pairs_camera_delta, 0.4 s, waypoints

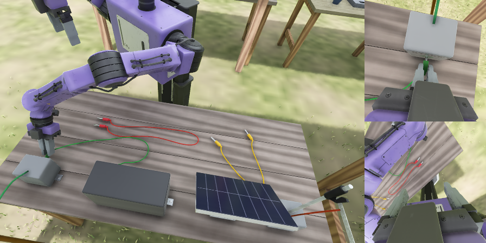R -372 -282 617, -6 60 80, -72 -59 38, 94. L -533 118 763, -12 91 40, -99 -15 5, 12. Base. Camera 772, 6 -59 -80

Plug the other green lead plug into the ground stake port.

R: position x=-1 y=+1 z=-1 rotation rx=+0.1 ry=+0.0 rz=+0.0 | L: position x=-1 y=+2 z=-1 rotation rx=-3.9 ry=-1.3 rz=+0.7 grip=-12
